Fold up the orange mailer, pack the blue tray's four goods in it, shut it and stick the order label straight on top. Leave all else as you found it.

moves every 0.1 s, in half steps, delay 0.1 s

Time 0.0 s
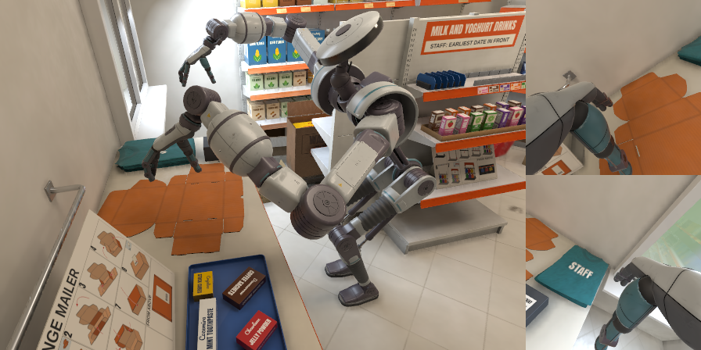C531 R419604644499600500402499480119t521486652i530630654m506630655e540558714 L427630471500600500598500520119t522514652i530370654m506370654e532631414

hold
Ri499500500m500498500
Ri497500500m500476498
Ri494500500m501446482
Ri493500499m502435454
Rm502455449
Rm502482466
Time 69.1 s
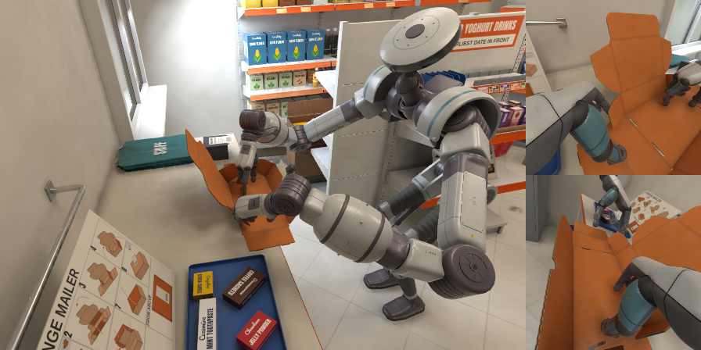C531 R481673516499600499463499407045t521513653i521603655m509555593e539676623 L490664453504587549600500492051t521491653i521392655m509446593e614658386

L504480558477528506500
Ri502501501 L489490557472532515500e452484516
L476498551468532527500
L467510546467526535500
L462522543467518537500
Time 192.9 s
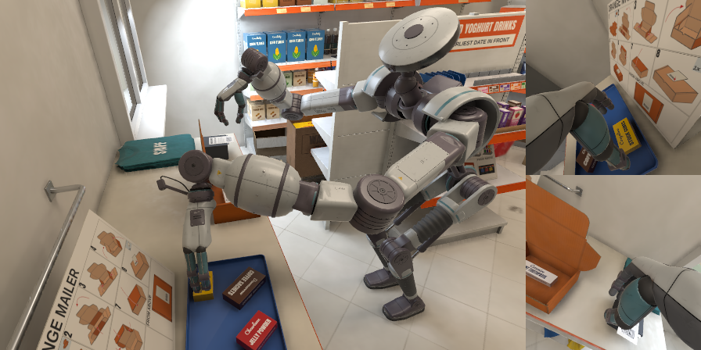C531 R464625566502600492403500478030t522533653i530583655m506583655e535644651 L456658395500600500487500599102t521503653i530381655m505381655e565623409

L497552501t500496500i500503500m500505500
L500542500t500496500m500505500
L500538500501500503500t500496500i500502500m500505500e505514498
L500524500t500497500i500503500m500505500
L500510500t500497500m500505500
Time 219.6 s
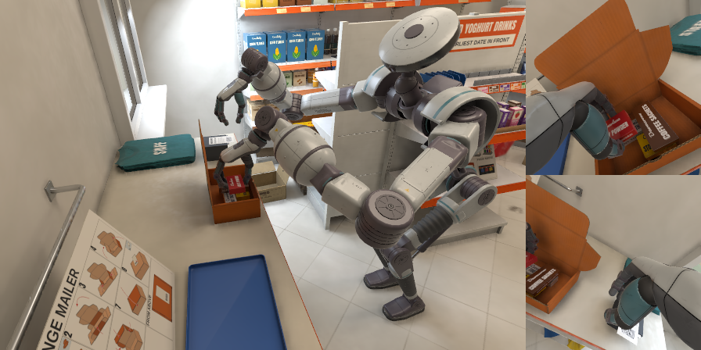C531 R464625566502600492403500478030t522533653i530583655m506583655e535644651 L472651486493600499598507520050t521480653i529409654m506409654e571631405

L494520499
L489540499
L492556498
L496554500
L500544500
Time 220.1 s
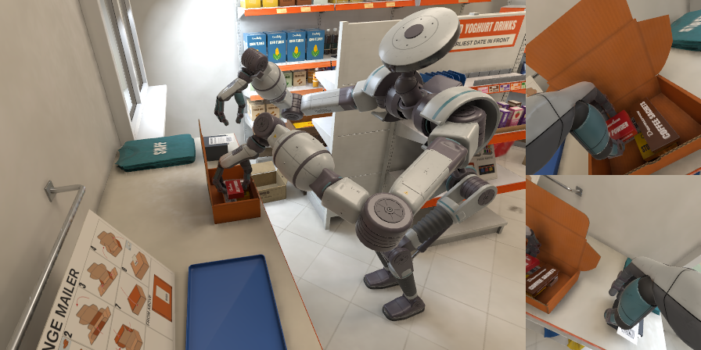C531 R464625566502600492403500478030t522533653i530583655m506583655e535644651 L470657486493600499598507519050t521480653i529409654m506409654e571634405

L500528500
hold
L500504500t499490499i500506499
hold
hold
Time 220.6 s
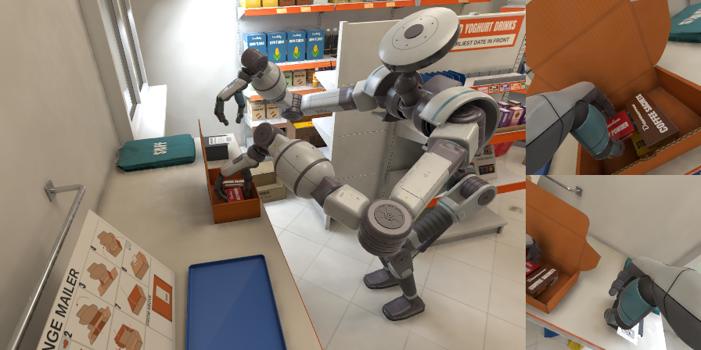C531 R464625566502600492403500478030t522533653i530583655m506583655e535644651 L470664486493600499598507519050t521480653i529409654m506409654e573638405

Lt500495500i500503500m500502500
L502498501t501500500i499500500m500501500
Lt501500500i500499500m500499500e498492499
L500500500t501500500i500499500
L500498500t500501500i500499500m500499500
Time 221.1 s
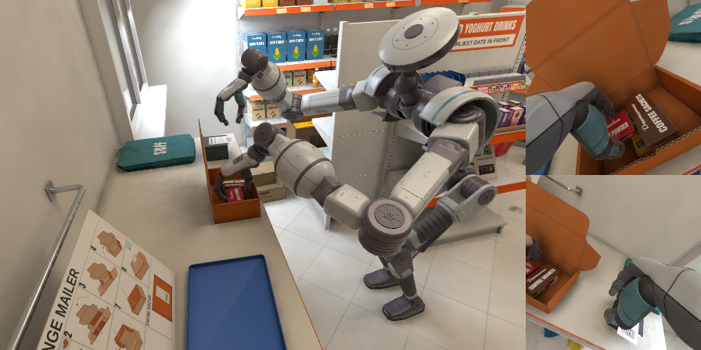C531 R464625566502600492403500478030t522533653i530583655m506583655e535644651 L470664486493600499598507519053t521481653i529408655m506408655e573638405

L501494498500498500500i500499500m500499500
L501478498t500505500i500495500m500495500
L502462501t500505500i500493500m500492500
L501442503t501503500
L502434501t501500500e487464503
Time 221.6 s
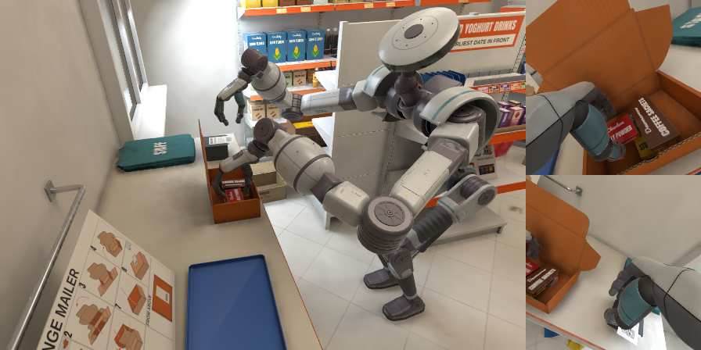C531 R464625566502600492403500478030t522533653i530583655m506583655e535644651 L470659486493600499598507520064t521486653i529402655m506401655e572636405

L500452500
Lt500499500
hold
hold
L500500500
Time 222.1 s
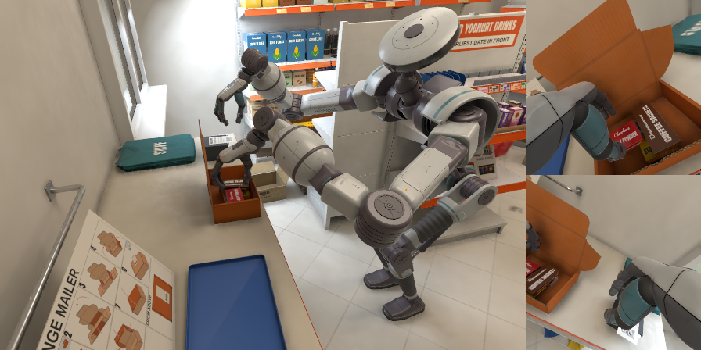C531 R464625566502600492403500478030t522533653i530583655m506583655e535644651 L470651486493600499598507520065t521485653i529400655m506399655e570631405

hold
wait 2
R488468471502500501500e474462480 L520478465512510499500t500496500i500504500m500504500
R476438441506502501500e451424459 L543456430524518497500t500493500i500507500m500507500
R471416420508502502500e443398448 L556440403533522497500t500490500i500510500m500510500
R472418418508502502500e448404439 L557442403536520496500t500489500i501505500m500510500
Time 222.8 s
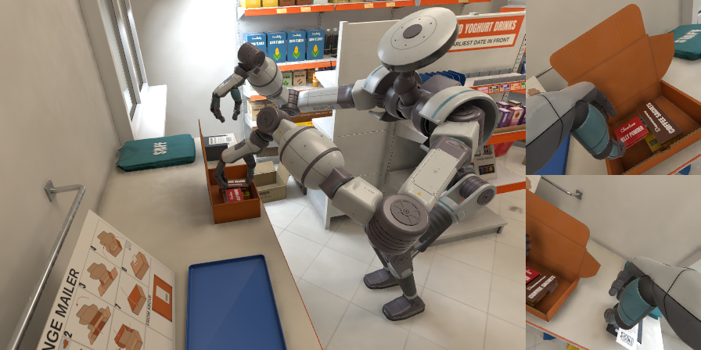C531 R461617559502600494402500478030t522533653i530583655m506583655e530637648 L476646479495599509599504513054t522480653i529405655m506405655e577631399

R470420426505502503500e456402441 L539440410539516502500t500496500i501505500m500505500
R467424429505502503500e461412432 L520436413543510509500t500497500i500505500m500504500
R468428427505502503500e463424423 L505434411548502516500i500502500m500501500
R471438416 L497432409553498520500t501487497i500508498m500505498
R472460405 L493434409554496521500t500498500i500501500m500501500
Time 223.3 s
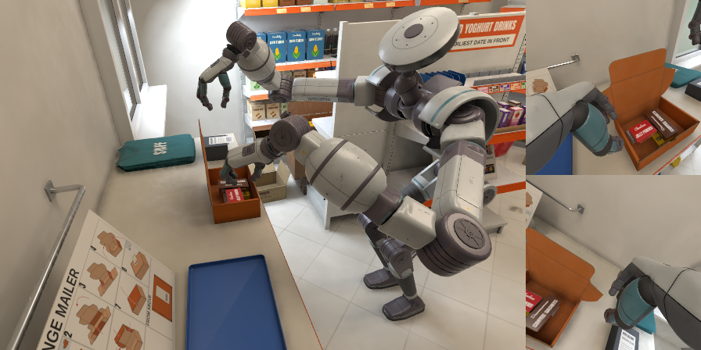C531 R453598540501600500402501480030t522533653i530583655m506583655e519613630 L482629458490589544600508505038t522472653i530413655m506413655e602632382

R472480396501500503500 L491438417552496522500t500495499i500504500m500502500
R472494393 L495460448533496515500t499504501i500497501m500498501
R473494394 L498484479515498506500
R480496400e490476414
R487502408e495480427
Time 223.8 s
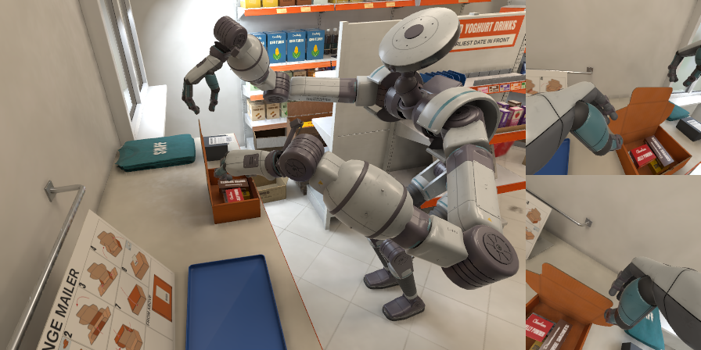C531 R446593513501600501402501480030t522533653i530583655m506583655e513605605 L481618445480571567598517511035t521469653i530414655m506414655e614637378

R496508419
R502516434
R502510461
R501506485
hold
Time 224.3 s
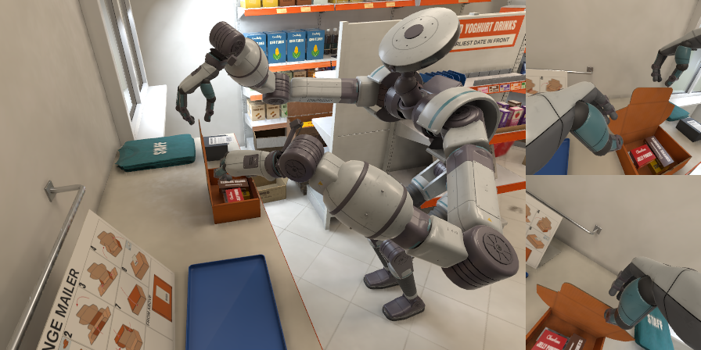C531 R446595496500600501402500480030t522533653i530583655m506583655e512602590 L480618445480571568598517511035t521470653i530414655m506414655e614637378

hold
hold
R500500500
R500502500t500501500i500497500m500498500
R500516500t500505500i500493500m500494500
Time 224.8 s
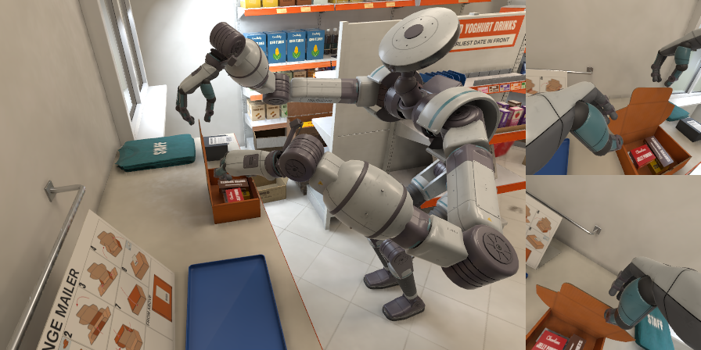C531 R446595496500600500402500480030t522533653i530583655m506583655e512602590 L480618445480571568598517511035t521470653i530414655m506414655e614637378

R498532499 L500500500
R496544500t500504500i500493499m500494499
R496544500t500504500i500493500m500494500
R498542499t499504500i500494500m500495500
R499538497t499504500i500494500m500495500e501518512
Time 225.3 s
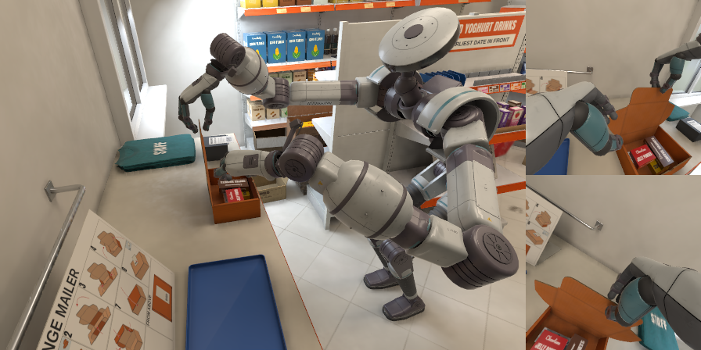C531 R445604497500600500402500480013t522540653i530573655m506574655e511607592 L480618445480571568598517511035t521470653i530414655m506414655e614637378

R501524498t500504500i500493500m500495500e501510507
R500510500t500504500m500495500
Rt500505500i500496499m500495500
Rt500505500m500496500
Rt501511496i500490496m500497498
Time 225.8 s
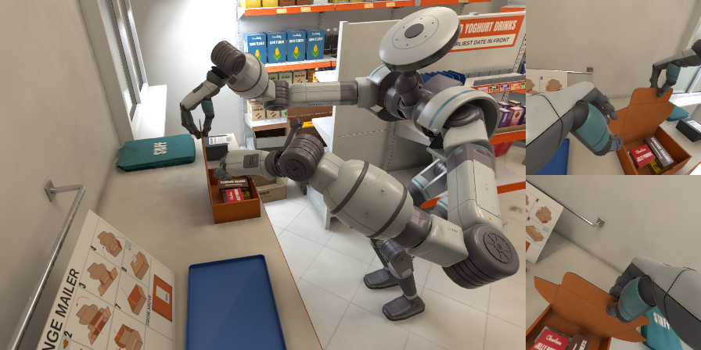C531 R445608496500600500402500480001t521545654i530566655m506566655e512610593 L481618445480571568598517511035t521470653i530414655m506414655e615637378

R502500501499500502500t503524490i499481492m501493495
R518502505497500514500t504533484i498475488m501490493
R538502508493500530500m501491495
R553504511491498543500t504532485i498475488m500490495
R554506512491498545500
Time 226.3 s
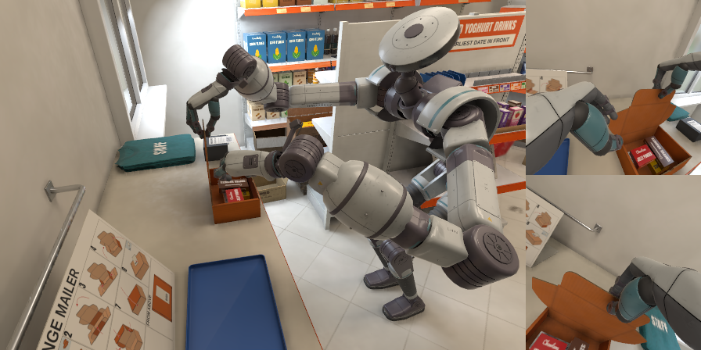C531 R449608497486599497403485480000t522548652i531564655m506565653e512614598 L480618445480571568598517511035t521470653i530414655m506414655e615637378

R548510511491500545500e512538565
R541514508491500545500
R537518508491500545500
R532522508491498545500
R524528506491500545500
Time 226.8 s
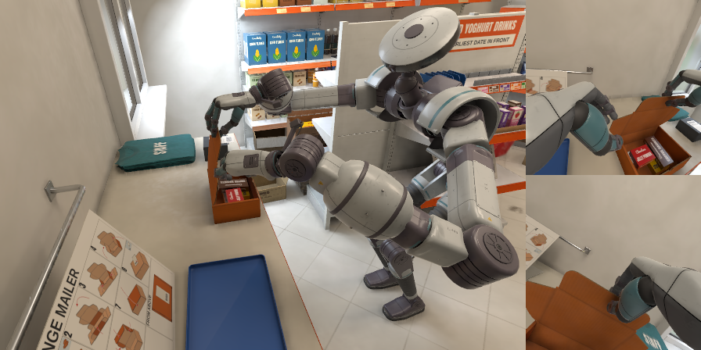C531 R459610499447584489417446483000t522548652i531564655m505566654e515625614 L481618445480571568598517511035t521470653i530414655m506414655e614637378

R516532504492500546500e519548537
R506538501492500546500e520550535
R496544498491500545500e522556532
R486552497491500545500e524562524
R479558496492500546500e525564517
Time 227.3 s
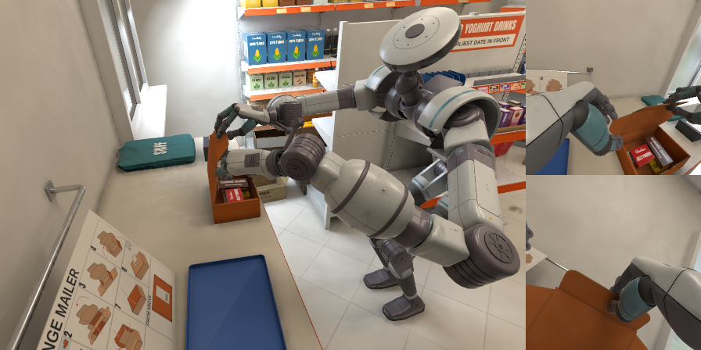C531 R463613500418555482446417489000t521549652i531565655m505566654e520637623 L481617445479571568598518511035t521470653i530414655m506414655e615637378

R470566493492502546500e524564510
R463566492491502545500e521560502
R463560492491500545500e520554497
R470554493492500541500e516546490
R478540495496500525500
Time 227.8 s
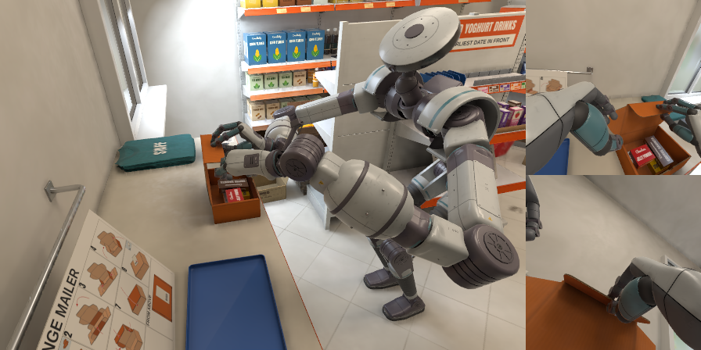C531 R457622499403516479485401498000t522547652i531565655m505566654e525651626 L481618445480571568598517511035t521470653i530414655m506414655e614637378

hold
hold
hold
R494518499t503525490i498480492m501492496
Rt501509498i499493498m501497499
Rt500499500i499500500m500501500
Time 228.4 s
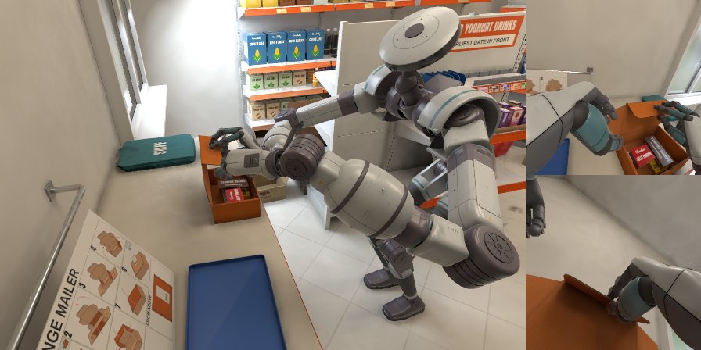C531 R455623499402506479494400499000t522547653i532565656m505566654e527654625 L481618445480571568598517511035t521470653i530414655m506414655e615637378

R491516495503502495500i499500500
Rt500500499i500499499m500500499
R494506499t500500499i500499499m500499499
R498500499503502490500t500497500i500501499m500501499
R504492502505502482500t500493500i500507498m500506499
